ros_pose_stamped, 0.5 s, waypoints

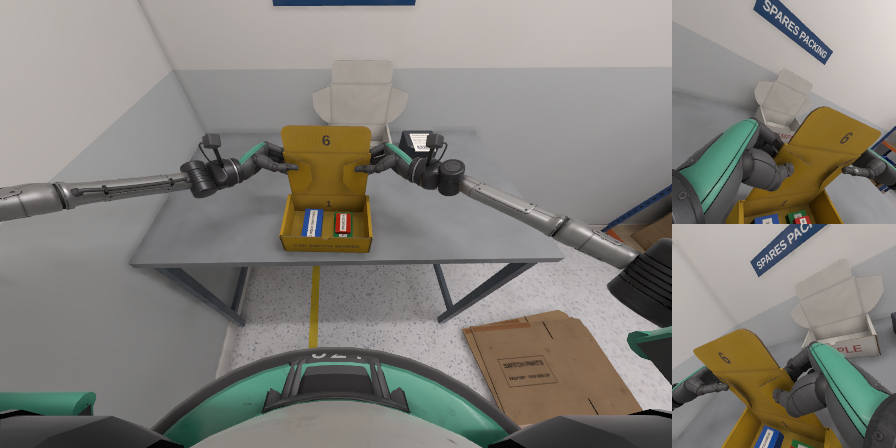R 565 -61 1041, 2 93 -37, 99 3 11, 2, tips 16 34 124, 21 51 125, 5 51 124, -13 48 122, -28 49 109. L 566 110 1043, 6 -93 -37, -99 -2 -11, 0, tips 14 -37 124, 21 -53 125, 2 -52 123, -13 -51 121, -28 -50 109. Base. Head 0 52. Camera 86 0 1417, 60 0 -80, 0 -100 0
right_pose: {position: {x: 0.5646, y: -0.0608, z: 1.0408}, orientation: {x: -0.554, y: -0.615, z: -0.423, w: 0.368}}
right_gripper: {position: 0.0018}
right_thumb: {thumb_x: 0.0155, thumb_y: 0.0341, thumb_z: 0.1237}
right_index: {index_x: 0.0209, index_y: 0.0513, index_z: 0.1253}
right_middle: {middle_x: 0.0045, middle_y: 0.0506, middle_z: 0.1236}
right_ring: {ring_x: -0.0129, ring_y: 0.0485, ring_z: 0.1218}
right_little: {little_x: -0.0276, little_y: 0.0493, little_z: 0.1091}
left_pose: {position: {x: 0.5663, y: 0.1096, z: 1.0434}, orientation: {x: 0.568, y: -0.600, z: 0.432, w: 0.362}}
left_gripper: {position: 0.0004}
left_thumb: {thumb_x: 0.0143, thumb_y: -0.0371, thumb_z: 0.1235}
left_index: {index_x: 0.0207, index_y: -0.0528, index_z: 0.1250}
left_middle: {middle_x: 0.0016, middle_y: -0.0521, middle_z: 0.1230}
left_ring: {ring_x: -0.0129, ring_y: -0.0513, ring_z: 0.1207}
left_little: {little_x: -0.0277, little_y: -0.0502, little_z: 0.1088}
base: {forward: 0.0000, left: 0.0000, turn_left: 0.000}
head: {pan: -0.001, tilt: 0.899}

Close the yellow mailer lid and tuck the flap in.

right_pose: {position: {x: 0.5375, y: -0.0586, z: 1.0369}, orientation: {x: -0.499, y: -0.655, z: -0.487, w: 0.291}}
right_gripper: {position: 0.0000}
right_thumb: {thumb_x: 0.0170, thumb_y: 0.0635, thumb_z: 0.1113}
right_index: {index_x: 0.0192, index_y: 0.0317, index_z: 0.1157}
right_middle: {middle_x: 0.0046, middle_y: 0.0441, middle_z: 0.1205}
right_ring: {ring_x: -0.0121, ring_y: 0.0434, ring_z: 0.1200}
right_little: {little_x: -0.0275, little_y: 0.0492, little_z: 0.1091}
left_pose: {position: {x: 0.5389, y: 0.1098, z: 1.0382}, orientation: {x: 0.512, y: -0.639, z: 0.498, w: 0.285}}
left_gripper: {position: 0.0000}
left_thumb: {thumb_x: 0.0182, thumb_y: -0.0748, thumb_z: 0.1026}
left_index: {index_x: 0.0195, index_y: -0.0298, index_z: 0.1121}
left_middle: {middle_x: 0.0046, middle_y: -0.0411, middle_z: 0.1160}
left_ring: {ring_x: -0.0117, ring_y: -0.0455, ring_z: 0.1178}
left_little: {little_x: -0.0277, little_y: -0.0491, little_z: 0.1088}
base: {forward: -0.0001, left: 0.0001, turn_left: 0.000}
head: {pan: -0.002, tilt: 0.899}
